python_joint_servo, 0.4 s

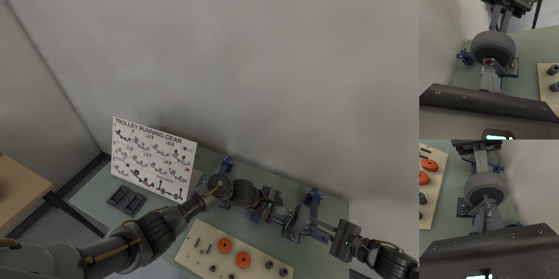R joints 24 68 -82 103 13 9 5, 422 -305 135, 57 68 -46, 77 -24 59, 12. L joints 27 -8 -43 67 -49 -27 155, 450 -215 135, 7 -82 -56, -83 26 -49, 0. Torso joints 926. Base. Camera 129 12 816, 68 10 -73, 15 -99 0
right.servo_j([0.416, 1.179, -1.437, 1.803, 0.225, 0.163, 0.094])
right.gripper.move(0.012)
left.servo_j([0.470, -0.144, -0.744, 1.167, -0.853, -0.471, 2.713])
left.gripper.move(0.000)
torso.move(0.926)
base.move(0.000, 0.000, 0.000)

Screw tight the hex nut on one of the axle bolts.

right.servo_j([0.712, 1.122, -1.445, 1.608, -0.410, 0.489, 0.750])
right.gripper.move(0.000)
left.servo_j([0.470, -0.149, -0.747, 1.161, -0.849, -0.467, 2.708])
torso.move(0.927)
